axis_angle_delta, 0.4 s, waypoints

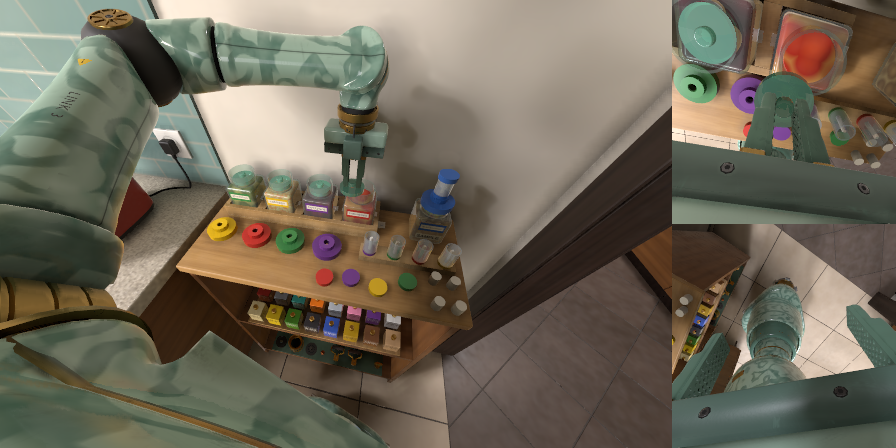R 299 -340 323, 0 -1 -100, -49 -87 1, 110. L 516 186 164, -1 0 -100, 27 -96 -1, 17. Base. Head 27 48. Camera 147 36 464, 59 31 -74, 46 -89 0

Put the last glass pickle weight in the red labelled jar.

right rotation: 0.94 0.35 -0.01 0.1
left position: 3.6 -1.1 -0.4; rotation: 0.08 -0.99 0.12 0.7; gripper: 1.3
base: 0.0 0.0 0.0
head: -0.1 0.0
